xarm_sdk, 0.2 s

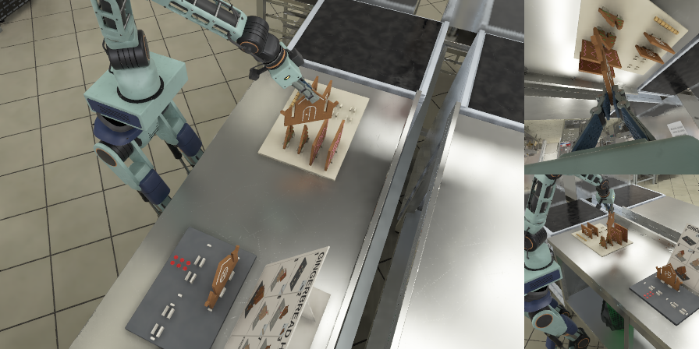R 572 99 259, 47 36 -81, -61 80 0, 7. Base. Camera 804 -742 1092, -24 52 -82, 91 42 0
arm.set_servo_cartesian([571.5, 99.0, 259.0, -179.9, 36.3, -142.6])
arm.set_gripper_position(41)
base.move(0.0, 0.0, 0.0)

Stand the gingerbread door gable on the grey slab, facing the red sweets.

arm.set_servo_cartesian([563.6, 60.6, 261.0, -179.9, 36.3, -151.6])
arm.set_gripper_position(0)
base.move(-0.2, -0.2, 0.0)
